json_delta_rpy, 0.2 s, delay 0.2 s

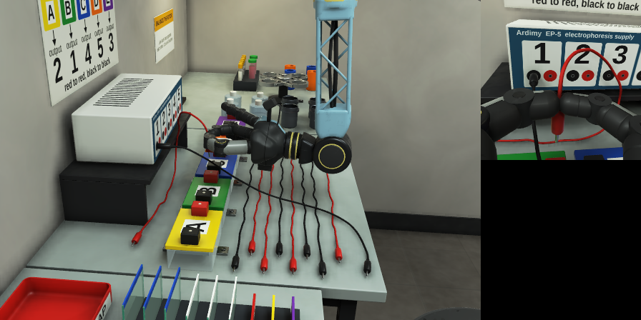R 727 334 165, 97 24 3, 24 -97 0, 0, tips 0 -13 156, 30 126 156, 0 8 159, -30 126 156. Base. Camera 214 1235 550, 39 -83 -39, -90 -44 2

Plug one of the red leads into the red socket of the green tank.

{"arm": {"position": {"x": 0.0, "y": -0.5, "z": -0.4}, "rotation": {"roll": 0.1, "pitch": -0.1, "yaw": 0.0}}}
